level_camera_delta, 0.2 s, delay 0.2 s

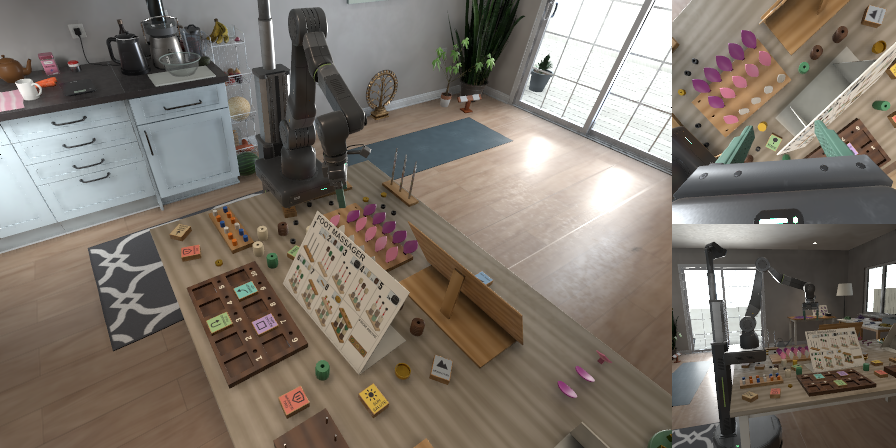R 41 689 945, 19 98 -1, -5 0 -100, 86. Base. Camera 1042, 2 65 76, 100 -3 0

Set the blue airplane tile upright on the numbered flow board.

R622490516499523492500 B500500500
